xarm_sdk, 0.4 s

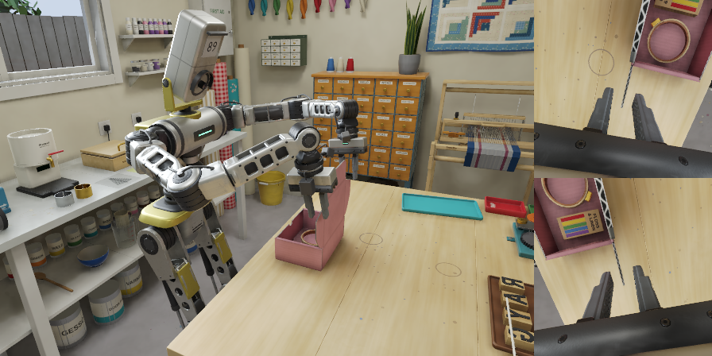R 565 -170 203, 14 14 -98, 99 -4 14, 27. L 575 116 203, 13 -14 -98, -99 3 -14, 26. Base. Camera 813 -962 624, -41 83 -37, 90 43 -3
right.set_servo_cartesian([565.2, -169.7, 202.7, 171.9, -8.1, 88.7])
right.set_gripper_position(210)
left.set_servo_cartesian([575.0, 115.9, 203.0, -172.0, -8.0, -93.1])
left.set_gripper_position(202)
base.move(0.0, 0.0, 0.0)

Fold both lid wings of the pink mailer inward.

right.set_servo_cartesian([566.8, -165.6, 177.8, 179.7, -8.0, 87.6])
right.set_gripper_position(171)
left.set_servo_cartesian([575.5, 112.2, 177.6, -179.8, -8.3, -92.1])
left.set_gripper_position(168)
